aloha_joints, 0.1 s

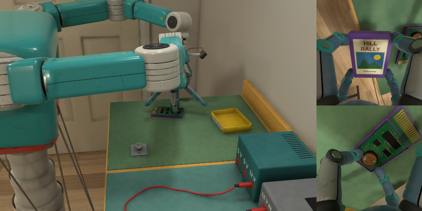R joints 94 29 -81 85 88 -82 8, 493 -39 828, 8 -2 -100, 38 92 1, 32, tips 0 -23 123, 97 0 108, 0 22 123, -94 0 111. L joints 93 36 -79 75 -74 78 -10, 529 72 859, -7 -20 -98, 41 -90 15, 80, tips 0 48 123, 43 0 123, 0 -45 123, -46 0 123. Torso joints 332. Base. Camera 224 -931 1329, 20 86 -47, 97 -23 -1
[1.628, 0.633, -1.380, 1.309, -1.298, 1.367, -0.177, 0.63, 0.000, 0.048, 0.123, 0.043, 0.000, 0.123, 0.000, -0.045, 0.123, -0.046, 0.000, 0.123, 1.641, 0.501, -1.417, 1.480, 1.544, -1.435, 0.132, 0.25, 0.000, -0.023, 0.123, 0.097, 0.000, 0.108, 0.000, 0.022, 0.123, -0.094, 0.000, 0.111, 0.332, 0.000, 0.000, 0.000]

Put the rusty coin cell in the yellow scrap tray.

[1.628, 0.633, -1.380, 1.310, -1.298, 1.367, -0.177, 0.51, 0.000, 0.022, 0.118, 0.005, -0.002, 0.110, -0.005, -0.004, 0.108, -0.004, -0.002, 0.109, 1.635, 0.498, -1.421, 1.480, 1.537, -1.430, 0.134, 0.25, 0.000, -0.023, 0.123, 0.097, 0.000, 0.108, 0.000, 0.022, 0.123, -0.097, 0.000, 0.107, 0.332, 0.000, 0.000, 0.000]
